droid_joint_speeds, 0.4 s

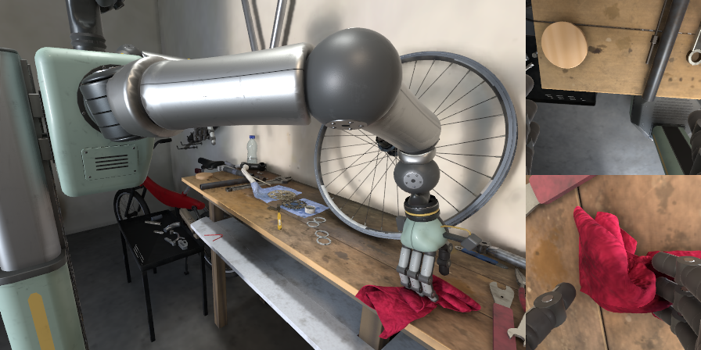R joints 106 68 -122 87 -66 -8 -66, 554 -557 44, 20 -20 -96, -97 8 -22, 66, tips 0 -42 145, 23 41 146, 0 42 147, -23 41 147. L joints 141 53 -144 92 -79 27 -152, 521 450 214, 0 0 -100, 0 -100 0, 126, tips 0 76 145, 23 -74 147, 0 -74 147, -23 -74 147. Torso joints 729. Camera -23 -734 404, 57 77 -27, 80 -59 1

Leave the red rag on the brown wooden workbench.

[0.11, 0.04, 0.05, 0.05, -0.15, 0.01, -0.01, 0.49, 0.000, 0.000, 0.000, 0.000, 0.000, 0.000, 0.000, 0.000, 0.000, 0.000, -0.003, 0.002, 0.00, 0.00, 0.00, 0.01, 0.00, 0.00, 0.00, 0.00, 0.000, 0.000, 0.000, 0.000, 0.000, 0.000, 0.000, 0.000, 0.000, 0.000, 0.000, 0.000, 0.000]
